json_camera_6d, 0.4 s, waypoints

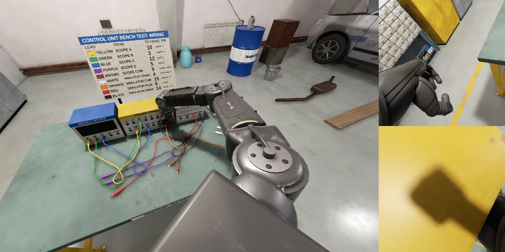R -149 -3 800, -56 66 49, 77 20 60, 0, tips 12 30 89, 15 48 92, 6 38 53, -8 35 47, -18 35 43. L -567 464 131, 1 66 76, 99 12 -12, 14, tips 14 -21 91, 14 -58 92, 5 -37 62, -8 -34 56, -18 -33 50. Base. Head -50 46. Camera 605, 0 -70 -72
{"right": {"position": [-0.149, -0.003, 0.800], "rotation": [-0.298, -0.720, 0.626, 0.772, 0.204, 0.602], "gripper": 0.000, "thumb": [0.012, 0.030, 0.089], "index": [0.015, 0.048, 0.092], "middle": [0.006, 0.038, 0.053], "ring": [-0.008, 0.035, 0.047], "little": [-0.018, 0.035, 0.043]}, "left": {"position": [-0.567, 0.464, 0.131], "rotation": [0.170, -0.745, 0.645, 0.985, 0.124, -0.117], "gripper": 0.014, "thumb": [0.014, -0.021, 0.091], "index": [0.014, -0.058, 0.092], "middle": [0.005, -0.037, 0.062], "ring": [-0.008, -0.034, 0.056], "little": [-0.018, -0.033, 0.050]}, "base": [0.000, 0.000, 0.000], "head": [-0.871, 0.802]}

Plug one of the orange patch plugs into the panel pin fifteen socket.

{"right": {"position": [-0.148, -0.001, 0.799], "rotation": [-0.303, -0.720, 0.625, 0.769, 0.202, 0.606], "gripper": 0.000, "thumb": [0.012, 0.029, 0.089], "index": [0.015, 0.049, 0.092], "middle": [0.006, 0.037, 0.053], "ring": [-0.008, 0.035, 0.048], "little": [-0.018, 0.034, 0.044]}, "left": {"position": [-0.568, 0.463, 0.133], "rotation": [0.170, -0.744, 0.646, 0.985, 0.123, -0.118], "gripper": 0.014, "thumb": [0.013, -0.021, 0.091], "index": [0.014, -0.058, 0.092], "middle": [0.005, -0.037, 0.062], "ring": [-0.008, -0.034, 0.056], "little": [-0.017, -0.033, 0.049]}, "base": [0.000, 0.000, 0.000], "head": [-0.871, 0.802]}
